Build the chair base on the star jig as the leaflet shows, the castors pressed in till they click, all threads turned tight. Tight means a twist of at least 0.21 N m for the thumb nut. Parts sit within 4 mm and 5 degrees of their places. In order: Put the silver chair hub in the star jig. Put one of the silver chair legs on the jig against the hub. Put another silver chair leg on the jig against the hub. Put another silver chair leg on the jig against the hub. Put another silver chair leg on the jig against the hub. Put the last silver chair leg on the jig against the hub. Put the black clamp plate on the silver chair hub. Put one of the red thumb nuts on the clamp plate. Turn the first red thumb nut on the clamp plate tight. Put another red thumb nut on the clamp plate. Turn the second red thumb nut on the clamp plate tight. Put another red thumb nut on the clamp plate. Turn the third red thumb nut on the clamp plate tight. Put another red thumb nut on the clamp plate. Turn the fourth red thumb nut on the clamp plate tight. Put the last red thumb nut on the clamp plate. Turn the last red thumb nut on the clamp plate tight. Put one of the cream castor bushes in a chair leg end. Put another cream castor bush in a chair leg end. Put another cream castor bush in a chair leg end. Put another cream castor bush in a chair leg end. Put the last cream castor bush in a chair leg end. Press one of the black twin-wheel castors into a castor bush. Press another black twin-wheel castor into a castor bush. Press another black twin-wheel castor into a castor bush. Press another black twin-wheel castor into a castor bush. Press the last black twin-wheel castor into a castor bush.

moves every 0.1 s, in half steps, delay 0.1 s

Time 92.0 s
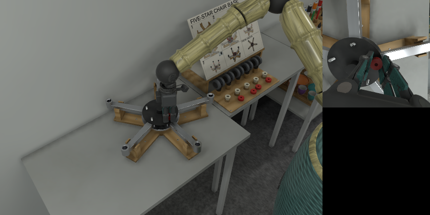C545 R499730465500600500505500400026e600625508

R500504500500590500500
R500504500500604500500e490460467
R500504500500608500500
R500504500500610500500
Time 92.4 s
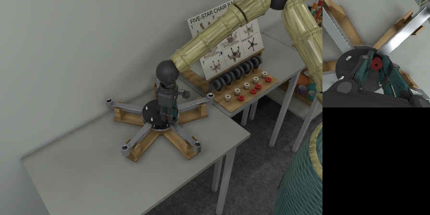C545 R499730465500600500440500420026e599616501

R500504498500614500500e485454454
R500506498500616500500
R500506498500616500500
R500506498500614500500
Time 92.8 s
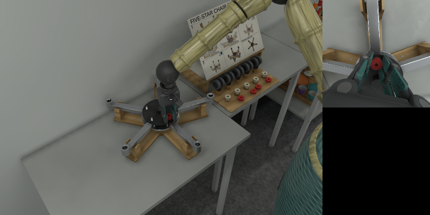C545 R499730465500600500402500482026e597608493

R500506498500616500500e476452433
R500506498500614500500
R500506498500614500500
R500506498500614498500
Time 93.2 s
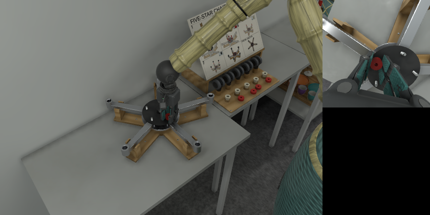C545 R499730465500600500423500564026e592597479

R500506498500616498500
R500506498500616498500
R500506498500616498500e464474411
R500506498500616500500
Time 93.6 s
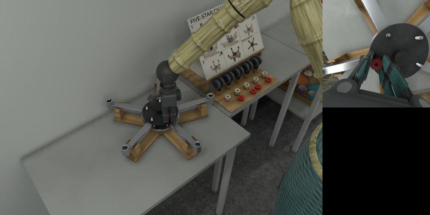C545 R499730465500600500499500600026e585589460

R500506498500616500500
R500506498500616498500
R500506498500616500500
R500506498500616500500
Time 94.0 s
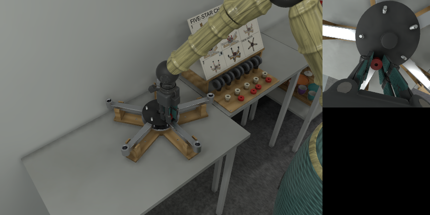C545 R499730465500600500583500556026e576585435

R500506498500606500500
R500506498500596500500e470508434
R500506498500592500500e480508463
R500506498500588500500e490504485
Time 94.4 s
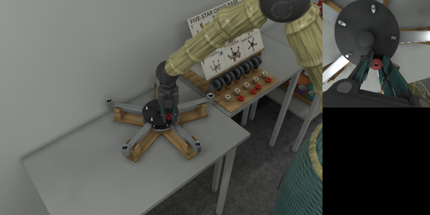C545 R499730465500600500600500490026e571585423

R500506498500588500500e496502500
R500506498500586500500e499502506
R500506498500584500500e501502510
R500506498500562500500e501502512
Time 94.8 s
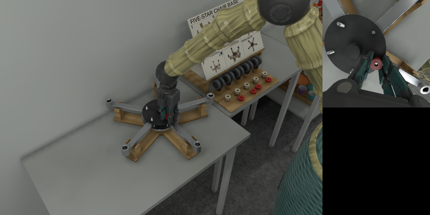C545 R499730465500600500573500431026e570586421

R500506498500526500500
hold
hold
R500506498500500500511
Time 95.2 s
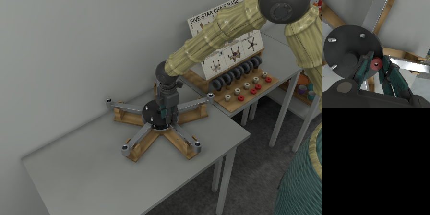C545 R499730465500600500551500414026e571586422

hold
hold
hold
R500498498500492500500
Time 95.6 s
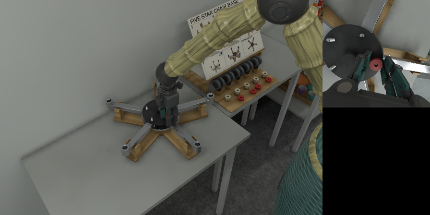C545 R499731465500600500551500414037e570586423

R500498500500460500500
R500500500500426500500
R500500500498404500500
R500498500500394500500e536500591
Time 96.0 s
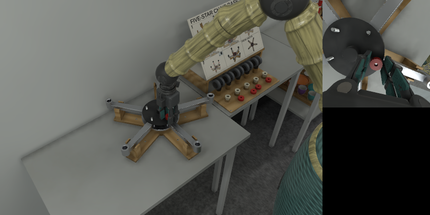C545 R499731465500600501574500433037e573585429

R500498500500390500500
R502500500500392500500
R500500500500392500500
R500498500500390500500e534522591
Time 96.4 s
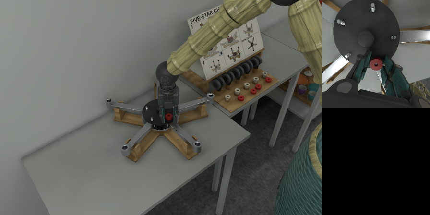C545 R499731465500600500600500509037e580586448

R500500500500390500500
R500500500500390500500
R500500500500392498500e530538586
R498498500500392500500
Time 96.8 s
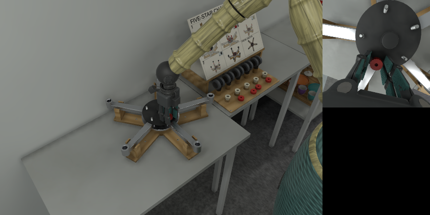C545 R499731465500600500551500586037e589593471

R500500500500390500500
R500500500500390500500e525548575
R500500498500390500500
R500500500500390500500
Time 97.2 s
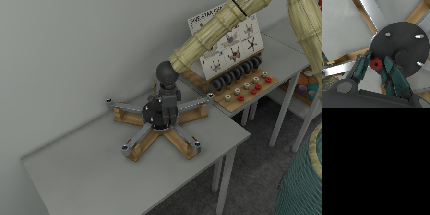C545 R499731465500600500470500595037e595604488

R500500500500392498500e517550558
R500498498500392498500
R500500500500390500500e514552552
R500500500500390500500
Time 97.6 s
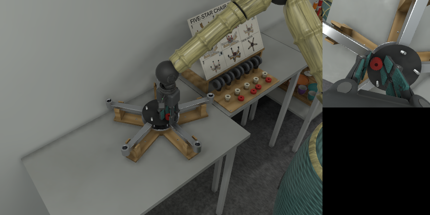C545 R499730465501600500409500541037e598615500

R500500500500392500500e511548542
R500500498500392500500
R500500498500392500500e508544533
R500500500500398500500
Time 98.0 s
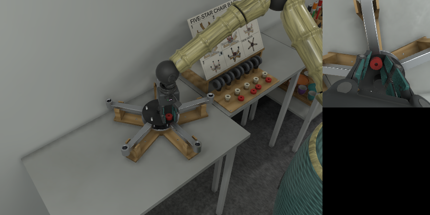C545 R499730465500600500404500470037e600622506

R500500500500422500500
R500500498500452500479e503520512
R500498498500478500500
R500500500500494500500
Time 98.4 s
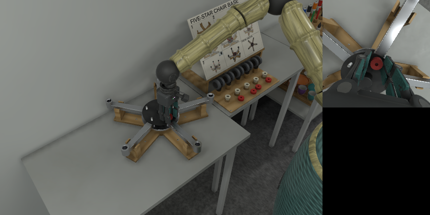C545 R499730465500600500437500422034e601628510

hold
R500500500500506500500
R500500500500532500500
R500500500500562500500e496478485
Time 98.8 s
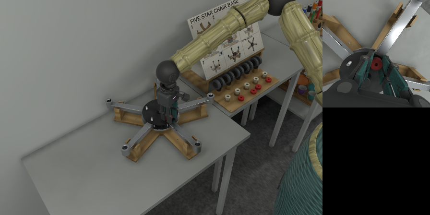C545 R499730465500600500439500421025e601629511

R500500500500588500500
R500500500500604500500e491462471
R500500500500606500500
R500500500500608500500e490458465
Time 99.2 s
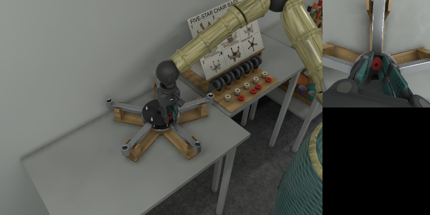C545 R499730465500600500404500471025e600622506

R500502500500608500500
R500502500500608500500
R500502500500608500500e487454454
R500502500500608500500
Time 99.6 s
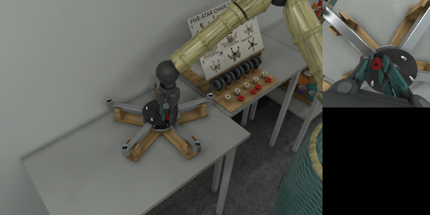C545 R499730465500600500414500550025e597612497

R500502500500608500500
R500502498500608500500e481452439
R500502498500608500500
R500502498500608500500
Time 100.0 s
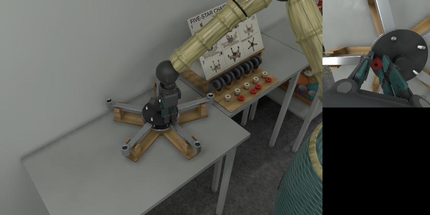C545 R499730465500600500478500598025e594602485

R500502498500608500500e474460426
R500502498500608500500
R500502498500606500500
R500502498500608500500e467470418
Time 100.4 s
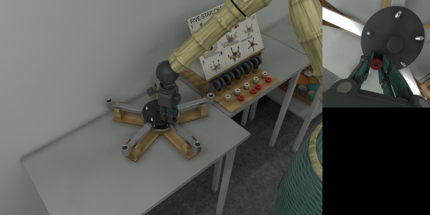C545 R499730465500600500565500576024e587590464

R500502498500608500500
R500502498500608500500
R500502496500606500500e467484418
R500502496500606500500
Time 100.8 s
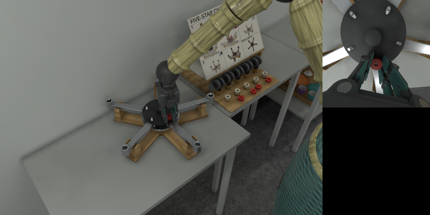C545 R499730465500600500599500514025e582586450

R500504498500608500500
R500504496500604500500
R500504496500594500500e468504428
R500504498500576500500
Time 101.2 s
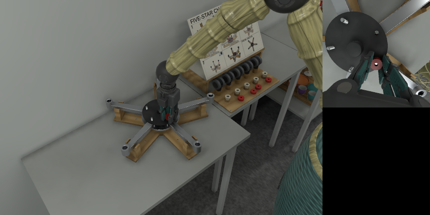C545 R499730465500600500578500438025e575585432

R500504498500544500500
hold
hold
R500504498500498500512
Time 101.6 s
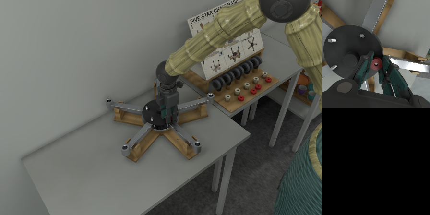C545 R499730465500600500551500414025e571585424

hold
hold
hold
R500498498500494500500
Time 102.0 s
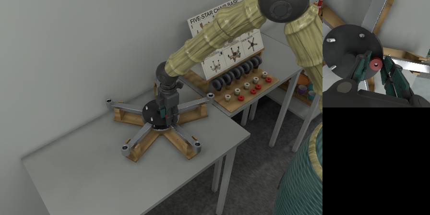C545 R499731465500600500551500414037e571585424

R500498498500464498500
R500500500500428498500
R500500500500404500500e533498580
R500500500500394500500
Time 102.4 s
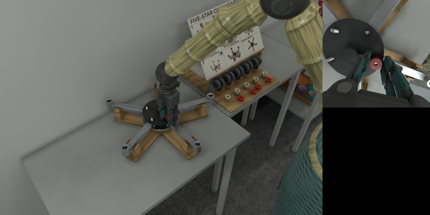C545 R499731465501600500573500431037e573585429

R500498500500392500500
R498500500500390500500
R500500500500390500500e535518595
R500500500498390500500
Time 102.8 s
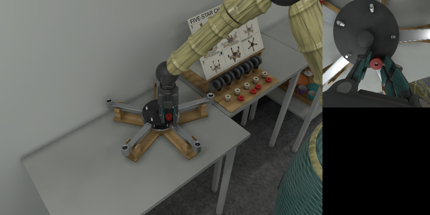C545 R499731465500600501599499517037e583587453

R500500500498390500500
R500498500500390500500
R500500498500390500500e531536582
R500500500500390500500
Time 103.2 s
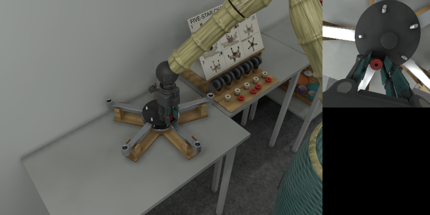C545 R499731465500600500562500579037e588592467

R500500502500392500500e527546580
R500500500500392500500
R500500498500390500500e522550571
R500500498500390500500
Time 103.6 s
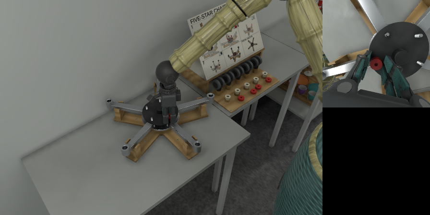C545 R499731465500600500473500596037e595604488

R500500500500390500500e517552558
R500500500500390500500
R500500500500392500500e512550548
R500500498500392500500
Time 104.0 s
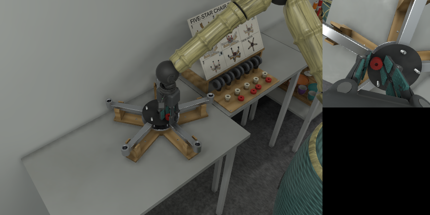C545 R499731465500600500415500552037e598612497

R500502498500390500500e509548539
R500500500500390500500
R500500500500392500500e508546533
R498500500500398500500
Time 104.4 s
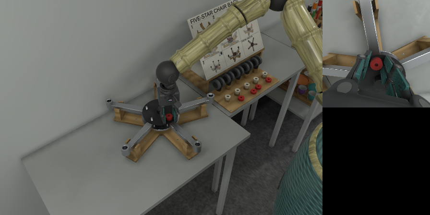C545 R499731465500600500404500472037e600622506

R500500498500420500500
R500500498500448500479e502520514
R500500498500474500500
hold
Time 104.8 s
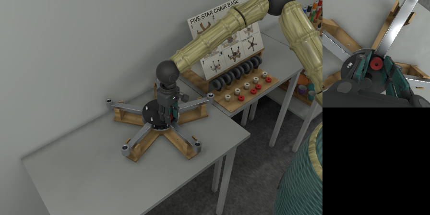C545 R499731465500600500437500422032e601629511

hold
R500500500500504500500
R500500500500530500500
R500500500500560500500e496480485
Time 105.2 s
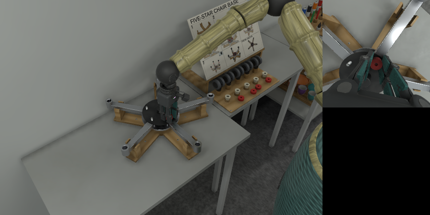C545 R499731465500600500439500421025e601629511

R500500500500586500500
R500500500500602500500e493464473
R500500500500606500500
R500502500500608500500e492458467
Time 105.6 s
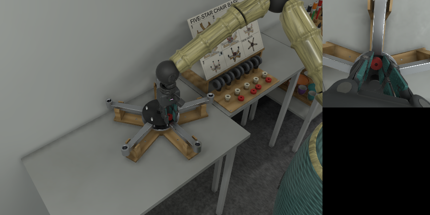C545 R499731465500600500402500479025e600621505

R500502500500608500500
R500502500500606500500e489456460
R500502498500608500500
R500502498500608500500e484452450
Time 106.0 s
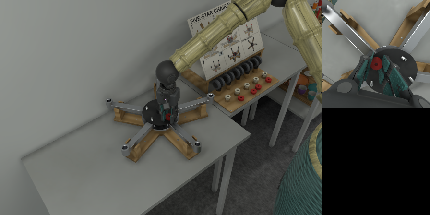C545 R499731465500600500412501548025e598614499

R500502498500608500500
R500502498500608500500e481454441
R500502498500608500500
R500502498500608500500e476456431
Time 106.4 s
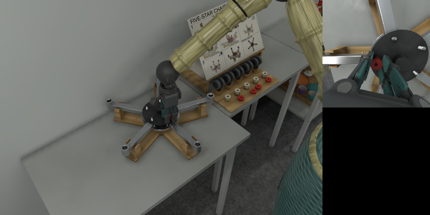C545 R499731465500600500486500599025e593600483

R500502498500608500500
R500502498500608500500e473460424
R500502498500606500500
R500502498500608500500
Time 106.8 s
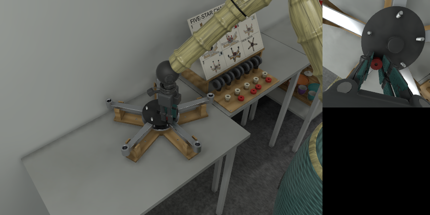C545 R499731465500600500555500584025e589593471

R500502498500608500500e468474416
R500502498500608498500
R500502498500606498500
R500502498500606500500e464486415
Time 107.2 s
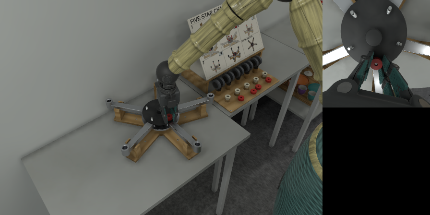C545 R499731465500600500599500516025e583587453

R500504498500608498500
R500504498500606498500e464498415
R500504498500596498500
R500504498500578498500
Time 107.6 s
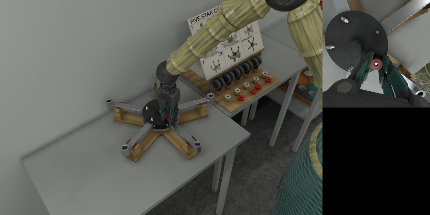C545 R499731465500600500579500439025e576585435

R500504498500546498500
R500504498500516498500
hold
hold
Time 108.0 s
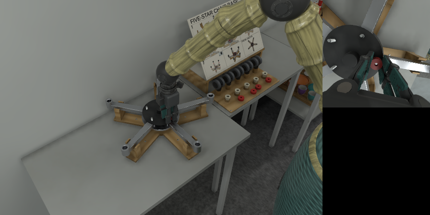C545 R499731465500600500550500413025e572585425

R500502498500498498512
hold
hold
hold
